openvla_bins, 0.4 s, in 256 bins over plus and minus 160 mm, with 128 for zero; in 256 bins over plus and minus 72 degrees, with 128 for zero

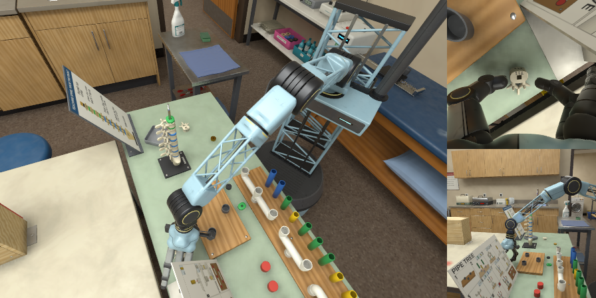R -144 377 836, -11 76 64, -16 63 -76, 50, tips 0 -38 160, 30 124 157, 0 36 162, -30 125 157. Base. Camera 934, 8 -62 -78

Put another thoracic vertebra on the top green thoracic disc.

126 138 141 128 128 128 86 128 128 128 128 128 128 128 128 128 128 128 128 128 128 128
